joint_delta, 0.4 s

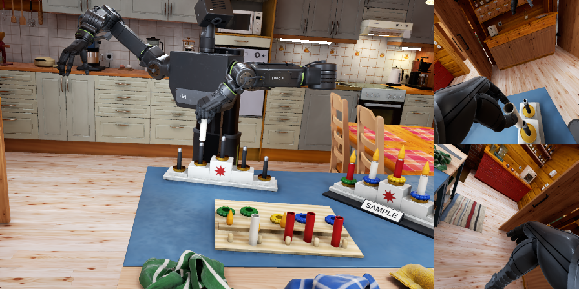R joints -14 128 27 114 101 -54 45, 493 -282 337, 0 0 -100, 100 0 0, 81, tips 13 -10 103, 18 89 104, 3 90 105, -11 90 102, -24 88 86. L joints 117 76 -113 130 108 -48 12, 390 171 216, -22 -25 -94, -74 67 0, 8, tips 13 -24 104, 13 -52 105, 6 -38 52, -8 -35 47, -19 -35 43. Torso joints 709. Base. Camera 1519 724 480, -88 -39 -26, -42 91 7

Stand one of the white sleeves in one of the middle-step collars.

L496499501511500506501492t501488497i501511496m500500500r500500500l500500500
